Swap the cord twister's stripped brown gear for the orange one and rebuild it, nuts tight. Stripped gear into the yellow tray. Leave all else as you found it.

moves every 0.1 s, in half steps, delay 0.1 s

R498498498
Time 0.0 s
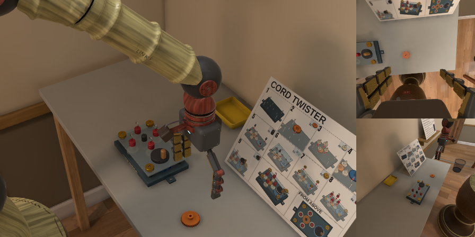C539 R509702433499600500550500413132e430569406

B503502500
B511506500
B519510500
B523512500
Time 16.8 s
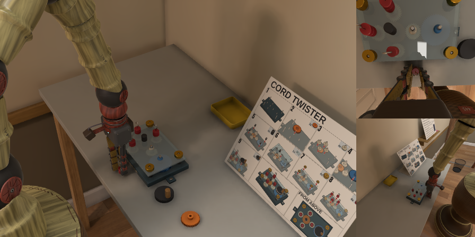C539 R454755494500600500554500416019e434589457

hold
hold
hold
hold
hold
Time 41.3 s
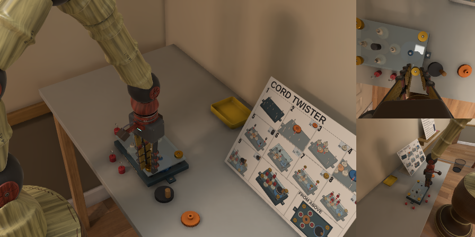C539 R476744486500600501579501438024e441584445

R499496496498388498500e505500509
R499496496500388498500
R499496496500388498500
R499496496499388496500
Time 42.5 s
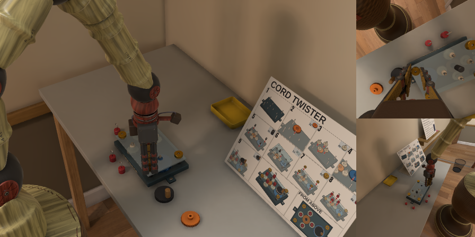C539 R476744486499600500475500597024e441584446

R500496498500460498508
R500496498500496498500
R500496498500532500500
R500496498500560500500
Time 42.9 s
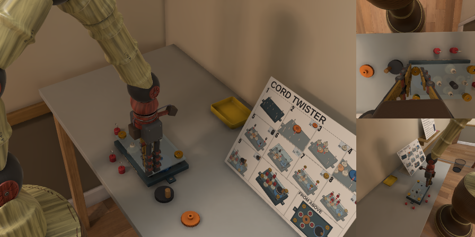C539 R476744486500600500445500584024e441584446

R499496496500584500500
R499496496500600500500
R500496498502606500500
R500498498502608500500
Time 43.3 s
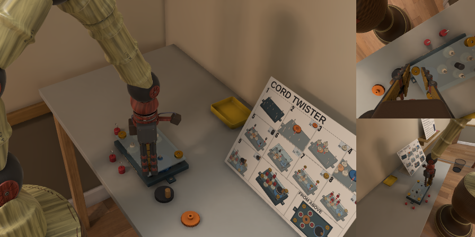C539 R476744486500600500500500600032e441584445

R497498496500608502500
R500496498500608502500
R500496498500610500500
R500498498500610500500
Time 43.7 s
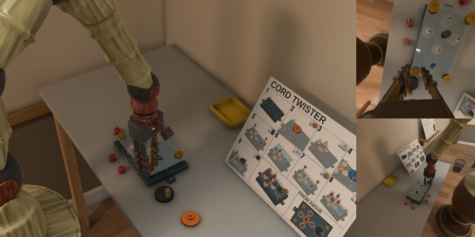C539 R476744486500600500572500569032e441584445

R498498498502608502500
R500496498502608502500
R499496496500608502500
R499496496500608500500
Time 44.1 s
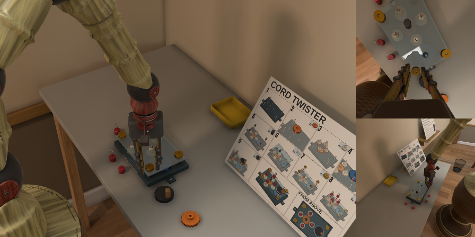C539 R476744486500600500600500495032e441584445

R500498498500608500500
R500496498502608502500
R500496498502608502500
R499496496500608502500
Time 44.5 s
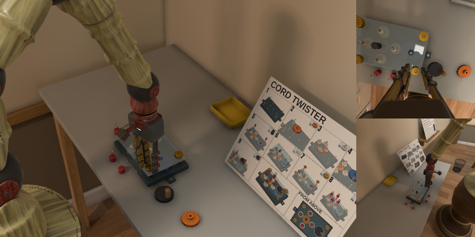C539 R476744486500600500566500425032e441584445

R497498496500608502500
R500498498500608500500
R500496498500608500500
R500496498502608500500
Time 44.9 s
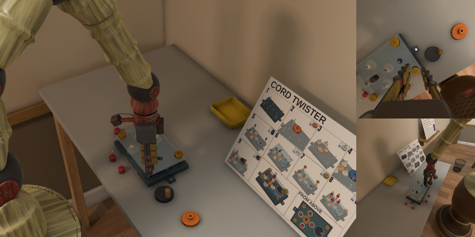C539 R476744486500600500491500400032e441584446

R497496496502608502500
R497498496502608502500
R500496498500608500500
R500496498500608500500
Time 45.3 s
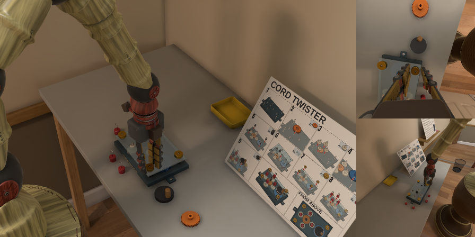C539 R476744486500600500422500437032e441584445

R500496500502610502500
R500498498502606502500
R499498496500592500500
R499496496500574500500
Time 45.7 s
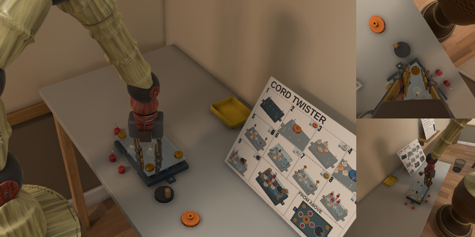C539 R476744486500600500401500512032e441584445

R498496498500542500500
R500496498500514500500
R500498498
R500498498500500500468
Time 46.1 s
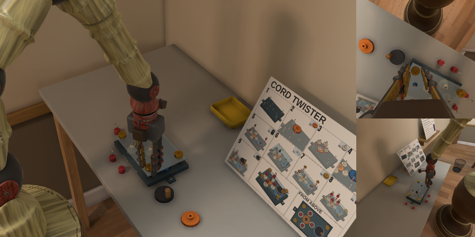C539 R476744486500600500411500546032e441584445

hold
hold
hold
hold
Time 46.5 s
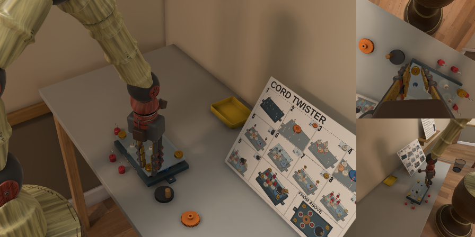C539 R476744486500600500411500546031e441584446

hold
hold
hold
hold
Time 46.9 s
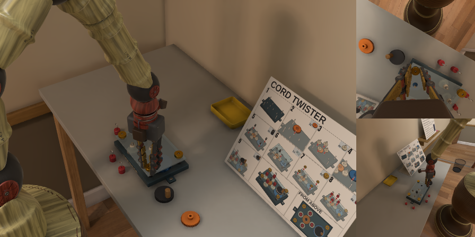C539 R476744486500600500411500546024e441584446

hold
R499496496502470500500
R499496496500438500500
R499496496500414500500
R500496498500400498500
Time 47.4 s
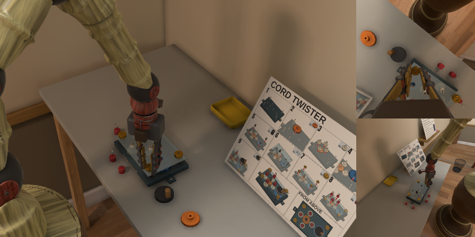C539 R476744486500600500403500525024e441584445

R500496498500394498500
R500496498500392498500
R500496498500390498500
R500496498500390498500
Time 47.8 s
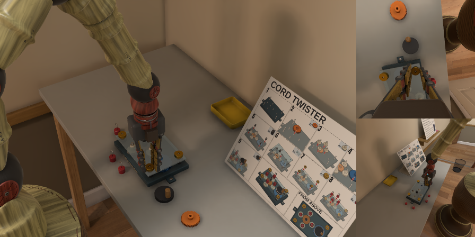C539 R476744486500600500413500451024e441584445

R500496498500390498500
R500496498500392498500
R500496498500392498500
R500496498500390500500
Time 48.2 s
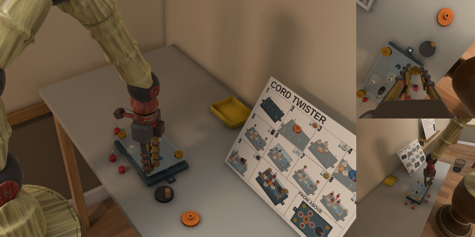C539 R476744486500600500476500403024e441584445

R500496498500390500500
R498496498500392498500
R498496498500392498500
R498496498500390498500
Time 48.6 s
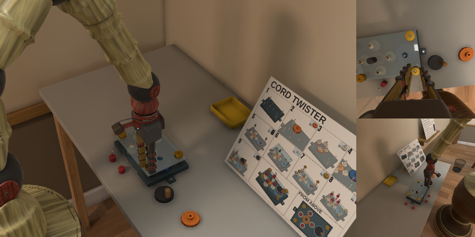C539 R476744486500600500554500416024e441584445

R498496498500390500500
R498496498500392498500
R498496498500392498500
R498496498500390498500
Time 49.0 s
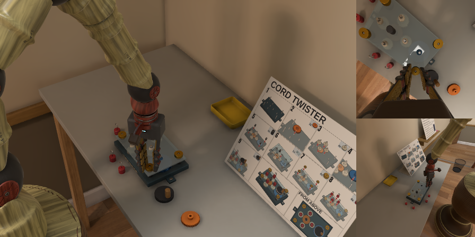C539 R476744486500600500598500481024e441584445

R498496498500390498500
R498496498500392498500
R497496496500392498500
R497496496500390498500
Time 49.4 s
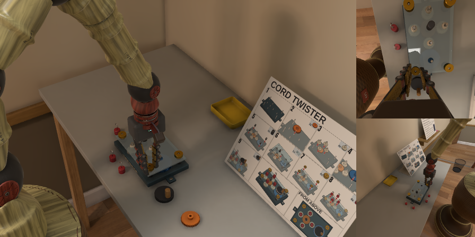C539 R476744486500600500582500558024e441584445

R497496496500390498500
R497496496500390498500
R497496496500392498500
R497496496500394498500
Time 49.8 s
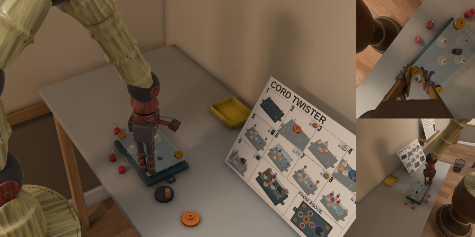C539 R476744486500600500514500599024e440584445

R497496496500406500500
R499496496500426500510
R499496496500460500508
R499496496500496500500
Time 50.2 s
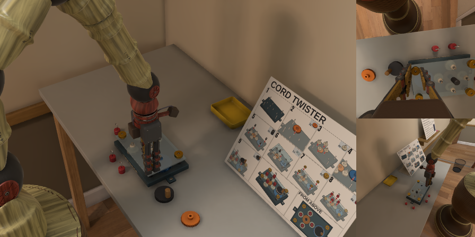C539 R476744486500600500448500585024e440584445

R499496496500532500500
R500496498500560500500
R500498498500584500500
R500498498500600502500
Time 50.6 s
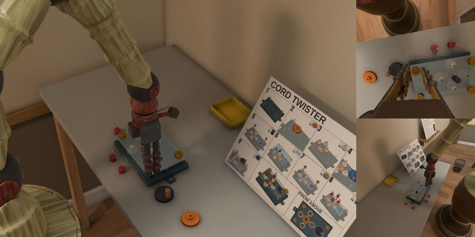C539 R476744486500600500464500593032e440584445

R498496498502608502500
R500496498502608500500
R500496498500608500500
R500498498500608502500
